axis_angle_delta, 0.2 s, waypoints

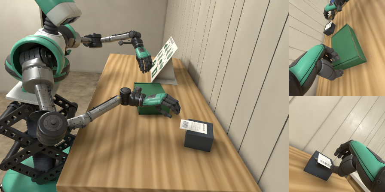R 634 -319 125, 72 -30 -62, 57 -24 78, 32, tips 15 23 124, 21 71 125, 4 70 125, -12 70 121, -27 73 109. L 557 141 152, 20 -4 -98, -23 97 -9, 32, tips 15 -23 125, 21 -70 126, 4 -71 126, -13 -71 122, -28 -73 109. Base. Camera 357 -1090 589, 16 88 -44, 99 -14 9

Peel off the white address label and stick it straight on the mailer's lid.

right position: 0.9 -0.2 -3.3; rotation: -0.37 -0.93 0.00 8.9; gripper: 3.2; thumb: 0.0 0.0 0.0; index: 0.1 -0.1 0.0; middle: 0.0 0.0 0.0
left position: 0.0 0.0 0.0; gripper: 3.2; thumb: 0.0 0.0 0.0; index: 0.0 0.0 0.0; middle: 0.0 0.0 0.0; ring: 0.0 -0.1 0.0; little: 0.0 0.0 0.0
base: 0.0 0.0 0.0
